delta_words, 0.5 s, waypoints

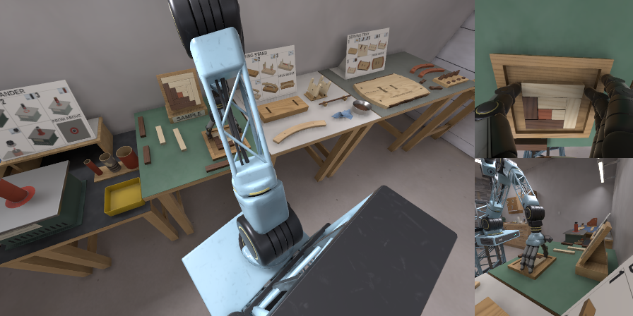R -83 711 739, 3 100 2, 92 -4 38, 124, tips 0 -76 177, 30 95 176, 0 71 178, -30 96 176. Base. Camera 748, 0 79 61, 100 0 0

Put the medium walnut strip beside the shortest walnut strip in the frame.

R left 1 up 13 tipaway 0 open 9t500496499i500528483m500505500r500527482 B500500500
